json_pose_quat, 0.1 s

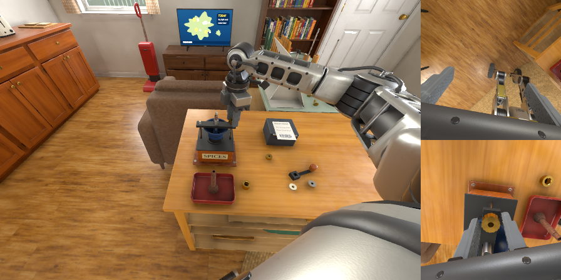R 480 -308 188, 0 0 -100, -99 15 0, 34. L 417 288 426, 0 0 -100, 0 -100 0, 110. Base. Head -27 46. Camera 112 -36 547, 62 -31 -72, -45 -89 0
{"right": {"position": [0.480, -0.308, 0.188], "rotation": [0.001, -0.650, 0.760, 0.000], "gripper": 0.034}, "left": {"position": [0.417, 0.288, 0.426], "rotation": [0.001, 1.000, 0.000, 0.000], "gripper": 0.110}, "base": [0.000, 0.000, 0.000], "head": [-0.465, 0.797]}

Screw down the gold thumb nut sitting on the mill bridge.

{"right": {"position": [0.480, -0.309, 0.188], "rotation": [0.001, -0.825, 0.565, 0.000]}}
